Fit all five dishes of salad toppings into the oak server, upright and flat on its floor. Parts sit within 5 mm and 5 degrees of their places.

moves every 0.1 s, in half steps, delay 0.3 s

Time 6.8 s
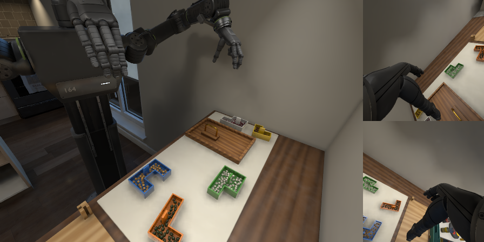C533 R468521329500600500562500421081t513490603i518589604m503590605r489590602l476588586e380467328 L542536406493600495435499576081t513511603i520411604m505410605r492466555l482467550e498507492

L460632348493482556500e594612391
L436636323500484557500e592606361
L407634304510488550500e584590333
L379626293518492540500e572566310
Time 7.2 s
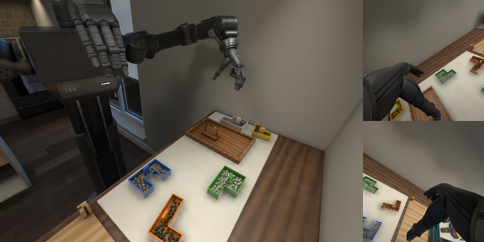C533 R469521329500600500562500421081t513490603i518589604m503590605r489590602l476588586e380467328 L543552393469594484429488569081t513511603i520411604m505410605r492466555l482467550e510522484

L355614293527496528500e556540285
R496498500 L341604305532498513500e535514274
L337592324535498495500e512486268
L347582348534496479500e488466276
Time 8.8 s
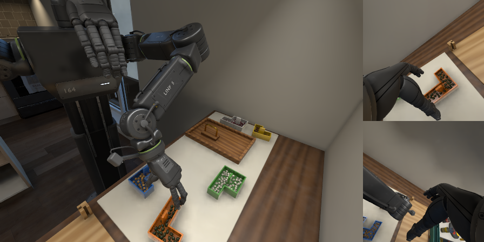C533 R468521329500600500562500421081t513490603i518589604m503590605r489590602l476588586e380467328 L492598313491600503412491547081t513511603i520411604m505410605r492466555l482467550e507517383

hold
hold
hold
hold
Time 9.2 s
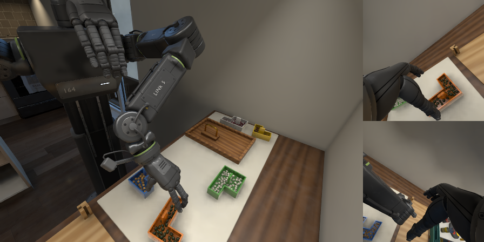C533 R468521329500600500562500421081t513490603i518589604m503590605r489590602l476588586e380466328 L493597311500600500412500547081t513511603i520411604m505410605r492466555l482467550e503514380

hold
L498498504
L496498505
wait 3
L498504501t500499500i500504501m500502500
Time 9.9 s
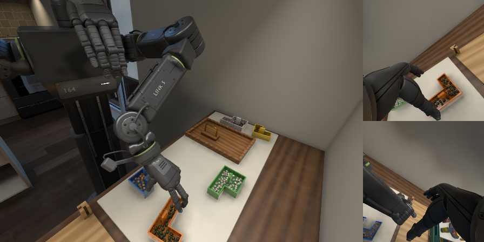C533 R468521329500600500562500421081t513490603i518589604m503590605r489590602l476588586e380466328 L493597311500600500412500547081t513511603i520411604m505410605r492466555l482467550e503514380

L498512501t500493501i500510501m500507500
L497534502t500489501i500514501m500512500e503538493
L497554502t500485501i500512500m500512500e505556492
L497564502t500487500i500511500m500512500e505564492
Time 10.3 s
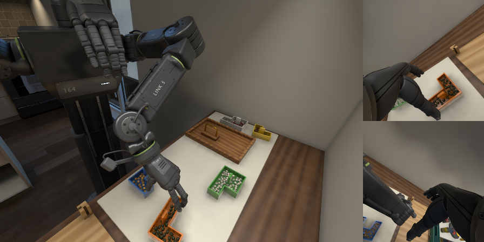C533 R468520329500600500562500421081t513490603i518589604m503590605r489590602l476588586e380466328 L493598311500600500412500547081t513510603i520413605m505411605r492466555l482467550e503514380

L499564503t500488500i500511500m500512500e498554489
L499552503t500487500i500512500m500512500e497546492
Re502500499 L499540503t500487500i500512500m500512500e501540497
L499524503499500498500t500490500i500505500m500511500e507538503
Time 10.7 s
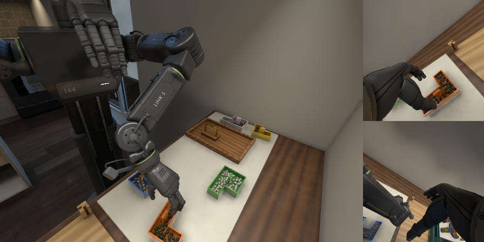C533 R468521329500600500562500421081t513490603i518589604m503590605r489590602l476588586e380467328 L493605311500600500412500547054t513494604i520429605m505426605r492466555l482467550e504521379

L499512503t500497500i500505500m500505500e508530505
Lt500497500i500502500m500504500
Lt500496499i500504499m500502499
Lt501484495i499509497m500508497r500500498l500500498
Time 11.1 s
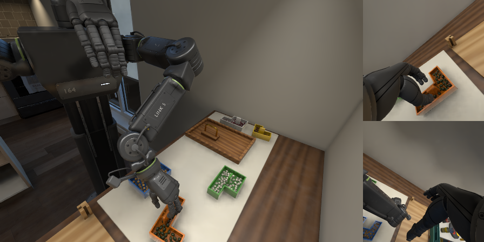C533 R468520329500600500562500421081t513490603i518589604m503590605r489590602l476588586e380467328 L493612311500600500412500547028t513481605i520440606m505440605r492466555l482467550e504527379

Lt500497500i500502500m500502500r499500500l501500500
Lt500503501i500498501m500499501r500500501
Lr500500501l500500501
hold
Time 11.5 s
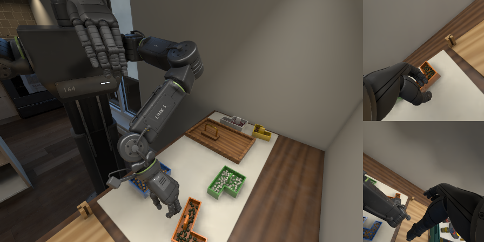C533 R468521329500600500562500421081t513490603i518589604m503590605r489590602l476588586e380466328 L493612311500600500412500547014t513473603i519447604m505445604r492466554l482467549e504529379

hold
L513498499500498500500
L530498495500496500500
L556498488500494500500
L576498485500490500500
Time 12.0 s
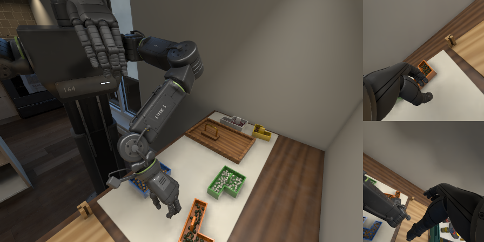C533 R468521329500600500562500421081t513490603i518589604m503590605r489590602l476588586e380466328 L493612311500600500412500547023t513479604i519443605m505443605r492466555l482467550e504529379

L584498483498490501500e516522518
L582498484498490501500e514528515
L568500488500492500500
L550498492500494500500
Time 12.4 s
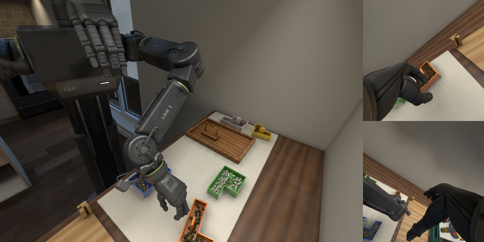C533 R468520329500600500562500421081t513490603i518589604m503590605r489590602l476588586e380466328 L500612309500600500411500545023t513479605i519443605m505443605r492466555l482467550e506530380

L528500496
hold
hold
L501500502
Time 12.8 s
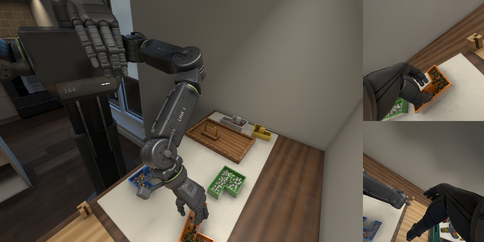C533 R468521329500600500562500421081t513490603i518589604m503590605r489590602l476588586e380467328 L511612307499600500409499540023t513479605i519443605m505443605r492466555l482467550e508533382

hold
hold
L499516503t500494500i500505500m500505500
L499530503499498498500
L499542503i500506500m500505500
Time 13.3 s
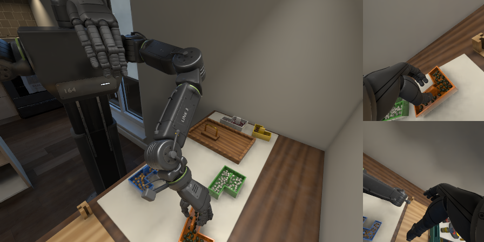C533 R468520329500600500562500421081t513490603i518589604m503590605r489590602l476588586e380467328 L513612307499600500408499540023t513479605i519443605m505443605r492466555l482467550e508534382

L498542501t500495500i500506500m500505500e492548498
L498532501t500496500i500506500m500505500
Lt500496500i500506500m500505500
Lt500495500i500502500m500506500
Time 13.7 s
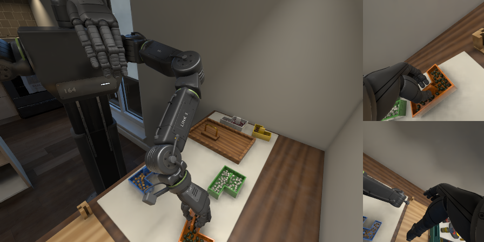C533 R468520329500600500562500421081t513490603i518589604m503590605r489590602l476588586e380467328 L513617307500600500408500539013t513473605i519448606m505448605r492466555l482467550e507536382

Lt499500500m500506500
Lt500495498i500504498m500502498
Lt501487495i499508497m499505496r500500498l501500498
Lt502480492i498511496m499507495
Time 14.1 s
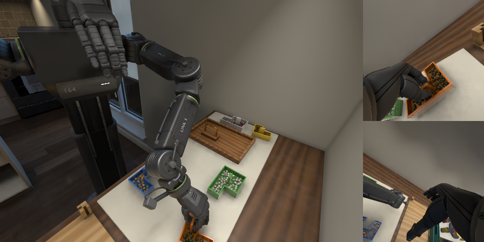C533 R468521329500600500562500421081t513490603i518589604m503590605r489590602l476588586e380466328 L513620306500600500408500539005t513471605i520453606m506453606r492466555l482467550e507541382

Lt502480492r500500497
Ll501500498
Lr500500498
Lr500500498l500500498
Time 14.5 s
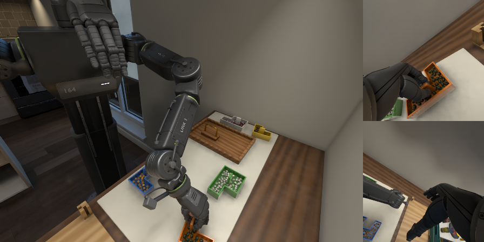C533 R468521329500600500562500421081t513490603i518589604m503590605r489590602l476588586e380466328 L513620307500600500408500539003t513470604i520454606m505454605r492466554l482467548e507541382

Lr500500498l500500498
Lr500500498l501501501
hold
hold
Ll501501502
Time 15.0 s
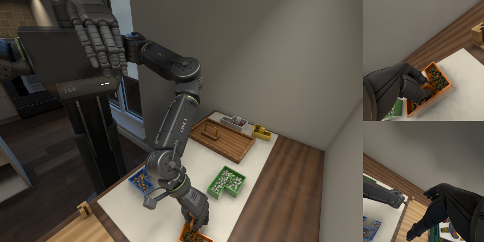C533 R468520329500600500562500421081t513490603i518589604m503590605r489590602l476588586e380466328 L513620307500600500408500539003t513469604i520454606m505454605r492467551l482467546e507541382

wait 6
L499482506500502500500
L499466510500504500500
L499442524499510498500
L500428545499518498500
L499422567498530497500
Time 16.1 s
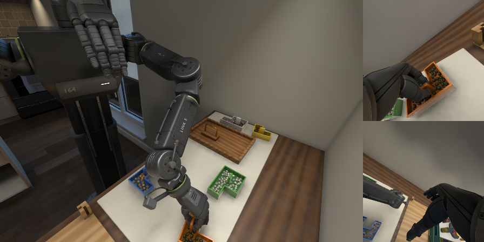C533 R468521329500600500562500421081t513490603i518589604m503590605r489590602l476588586e380466328 L513620307500600500408500539003t513469604i520454606m505453605r492467550l483469548e507541382

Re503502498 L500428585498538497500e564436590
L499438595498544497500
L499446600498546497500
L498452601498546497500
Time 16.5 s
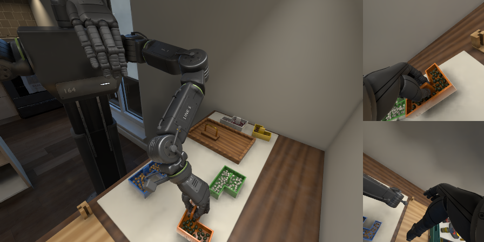C533 R468521329500600500562500421081t513490603i518589604m503590605r489590602l476588586e380466328 L513611312501600499411501546003t513469604i520454606m505453605r492467550l483469548e513534389

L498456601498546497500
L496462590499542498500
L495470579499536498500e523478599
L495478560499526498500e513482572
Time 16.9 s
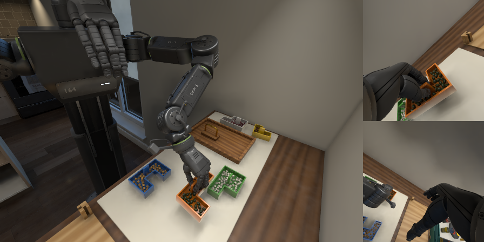C533 R468521329500600500562500421081t513490603i518589604m503590605r489590602l476588586e380467328 L514602326503600497425504566003t512469604i520454606m505453605r492467550l483469548e522526406

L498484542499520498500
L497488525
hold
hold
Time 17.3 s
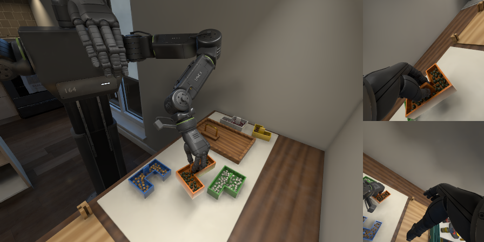C533 R469520329500600500562500421081t513490603i518589604m503590605r489590602l476588586e380467328 L514597339504600495439506579003t512469604i520454606m505453605r492467550l483469548e527522422

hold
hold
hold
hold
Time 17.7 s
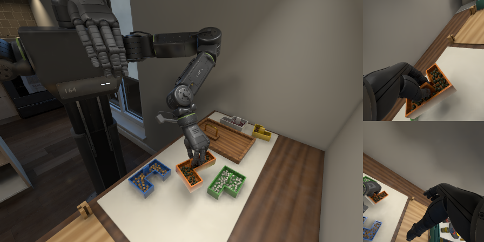C533 R469521329500600500562500421081t513490603i518589604m503590605r489590602l476588586e380467328 L514596342504600495443506582003t512469604i520454606m505453605r492467550l483469548e527522426

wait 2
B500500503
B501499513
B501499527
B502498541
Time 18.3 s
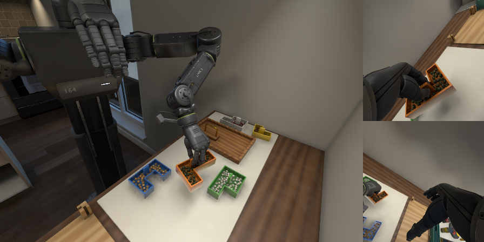C533 R469521329500600500562500421081t513490603i518589604m503590605r489590602l476588586e380467328 L514596342504600495443506582003t512469604i520454606m505453605r492467550l483469548e527521426

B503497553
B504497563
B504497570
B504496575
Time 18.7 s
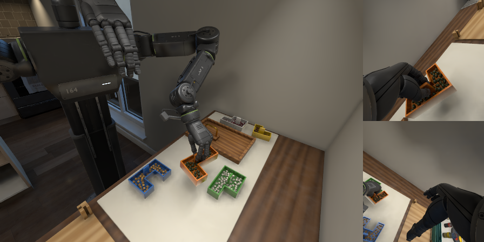C533 R474521333500600500567500426081t513490603i518589604m503590605r489590602l476588586e386467327 L518596349504600495438506578003t512469604i520454606m505453605r492467550l483469548e526521434

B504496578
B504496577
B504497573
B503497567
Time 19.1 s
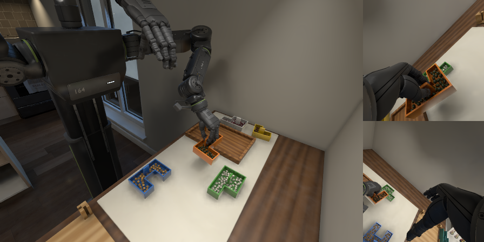C533 R489521347500600500580500440081t513490603i518589604m503590605r489590602l476588586e404467324 L529596371505600496424506565003t512469604i520454606m505453605r492467550l483469548e520521457

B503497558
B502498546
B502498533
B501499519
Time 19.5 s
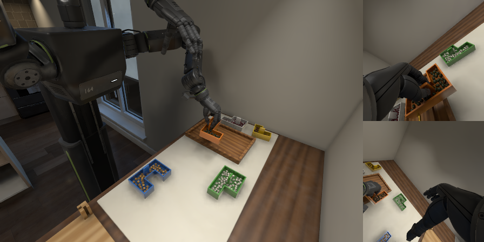C533 R501521366500600500591500459081t513490603i518589604m503590605r489590602l476588586e423467325 L536596398506600497412506547003t512469604i520454606m505453605r492467550l483469548e509521479

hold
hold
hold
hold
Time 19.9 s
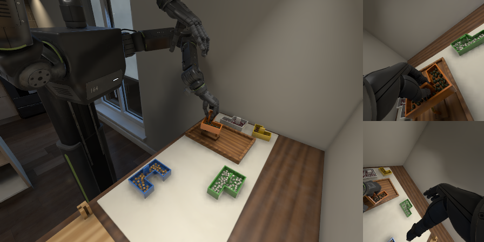C533 R506521376500600500595500469081t513490603i518589604m503590605r489590602l476588586e432467326 L537596411506600498407506537003t512469604i520454606m505453605r492467550l483469548e501521489

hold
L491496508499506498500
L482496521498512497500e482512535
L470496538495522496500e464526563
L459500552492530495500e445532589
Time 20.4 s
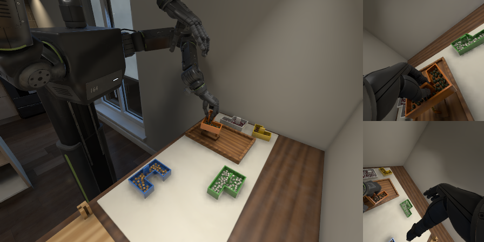C533 R506520376500600500595500469081t513490603i518589604m503590605r489590602l476588586e432467326 L537596411506600498407506537003t512469604i520454606m505453605r492467550l483469548e501521489

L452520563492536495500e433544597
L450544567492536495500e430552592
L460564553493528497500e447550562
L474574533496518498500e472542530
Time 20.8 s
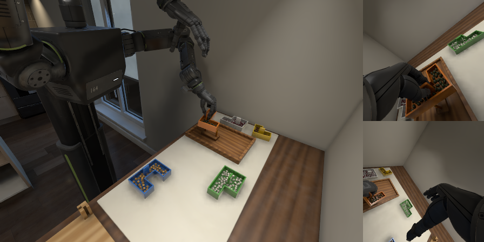C533 R506521376500600500595500469081t513490603i518589604m503590605r489590602l476588586e433466326 L534596415507600495411509546003t512469604i520454606m505453605r492467550l483469548e497524497

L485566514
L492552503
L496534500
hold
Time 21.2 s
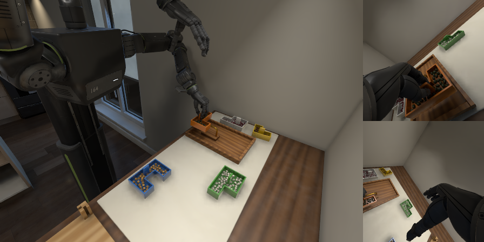C533 R506520376500600500595500469081t513490603i518589604m503590605r489590602l476588586e432467326 L528604424508599490420512559003t512469604i520454606m505453605r492467550l483469548e488532509

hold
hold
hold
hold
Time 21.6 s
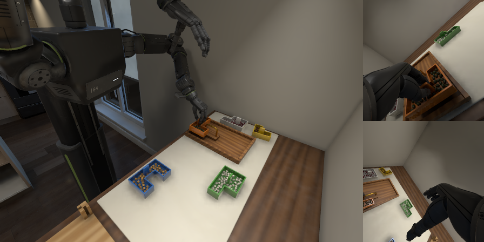C533 R506521376500600500595500469081t513490603i518589604m503590605r489590602l476588586e433467326 L527611425508599490421512560003t512469604i520454606m505453605r492467550l483469548e489535508

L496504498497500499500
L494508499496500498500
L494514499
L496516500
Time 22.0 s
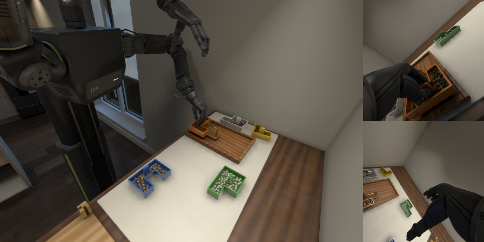C533 R506521376500600500595500469081t513490603i518589604m503590605r489590602l476588586e433467326 L527612425508599490421512560003t512469604i520454606m505453605r492467550l483469548e489535508

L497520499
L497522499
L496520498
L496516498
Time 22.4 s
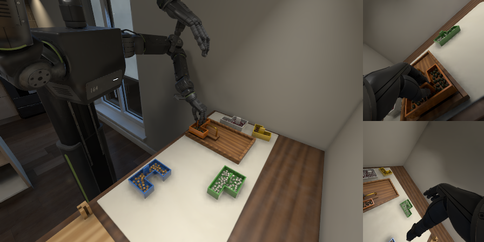C533 R506520376500600500595500469081t513490603i518589604m503590605r489590602l476588586e433467326 L527614425509599488421514560003t512469604i520454606m505453605r492467550l483469548e488537508

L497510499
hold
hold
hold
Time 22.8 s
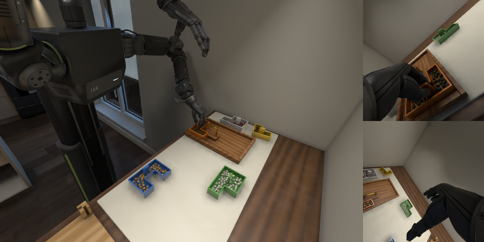C533 R506521376500600500595500469081t513490603i518589604m503590605r489590602l476588586e433467326 L527617425509599488421514560003t512469604i520454606m505453605r492467550l483469548e489539507

hold
L497500499t501491497i499505498m500504498l500501501
Lt500501500i500501500m500501500l500500501
Li500499500m500499500l500499500
Lt500502500i500498500m500498500l500499500
Lt500502500i500498500m500498500
Lt500502500i500497500m500497500
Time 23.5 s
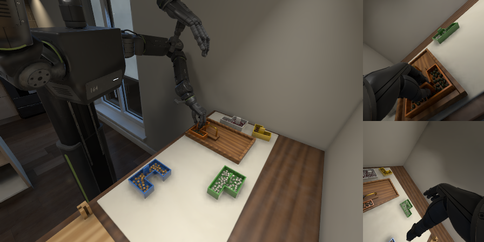C533 R506520376500600500595500469081t513490603i518589604m503590605r489590602l476588586e433467326 L527618425509599488421514560005t512470604i521453606m505452606r492467550l483469549e489539507

Lt500508500i499490500m500492500r500500502
Lt500507500i499491499r500500503l500499501
Lr500500503
Lr500499503
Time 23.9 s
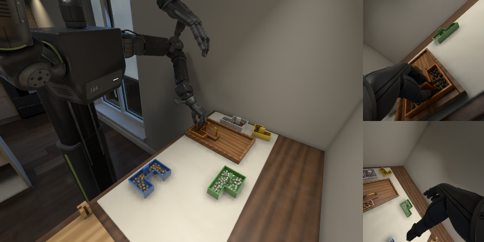C533 R506521376500600500595500469081t513490603i518589604m503590605r489590602l476588586e433467326 L527618425509599488421514560010t512472604i520450606m505449606r492467550l483469549e489539507

Lr500500503
Lt501503501m500499500r500500502
L497492499
L497478499t501503501
L506462501498494501500t500503501
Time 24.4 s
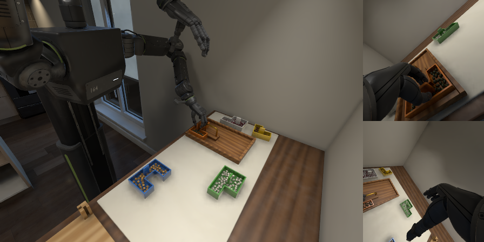C533 R506521376500600500595500469081t513490603i518589604m503590605r489590602l476588586e433467326 L527618425509599488421514560022t512477604i519442605m505443605r492466555l482468550e489539507

L523444507498482504500t500501500i500501500
L545444514497466507500t500499500e505472497
L569458523494448509500e513480487
L586476528492434510500e520488480
